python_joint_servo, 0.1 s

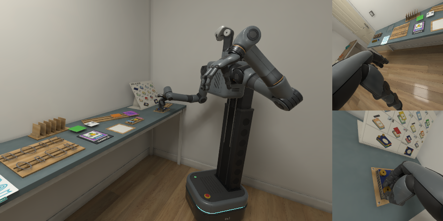R joints -12 28 -4 116 -11 -99 87, 410 -451 834, 1 0 -100, 14 -99 0, 10, tips 10 33 123, 24 58 124, 6 62 124, -13 42 57. L joints -17 66 56 131 83 -98 17, 386 467 1175, 0 0 -100, -100 0 0, 96, tips 17 13 122, 29 -106 123, 6 -107 125, -18 -107 121. Torso joints 673. Base. Camera 764 1084 1257, -25 -93 -27, -97 25 3
right.servo_j([-0.209, 0.482, -0.066, 2.018, -0.191, -1.732, 1.518])
right.gripper.move(0.010)
right.move_thumb(0.010, 0.033, 0.123)
right.move_index(0.024, 0.058, 0.124)
right.move_middle(0.006, 0.062, 0.124)
right.move_ring(-0.013, 0.042, 0.057)
left.servo_j([-0.293, 1.144, 0.975, 2.283, 1.440, -1.718, 0.296])
left.gripper.move(0.096)
left.move_thumb(0.017, 0.013, 0.122)
left.move_index(0.029, -0.106, 0.123)
left.move_middle(0.006, -0.107, 0.125)
left.move_ring(-0.018, -0.107, 0.121)
torso.move(0.673)
base.move(0.000, 0.000, 0.000)

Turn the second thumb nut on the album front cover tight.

right.servo_j([-0.211, 0.476, -0.065, 2.017, -0.190, -1.739, 1.525])
right.gripper.move(0.000)
right.move_thumb(0.009, 0.033, 0.123)
right.move_index(0.024, 0.058, 0.123)
right.move_middle(0.006, 0.063, 0.124)
right.move_ring(-0.013, 0.041, 0.058)
left.servo_j([-0.293, 1.143, 0.977, 2.285, 1.441, -1.720, 0.296])
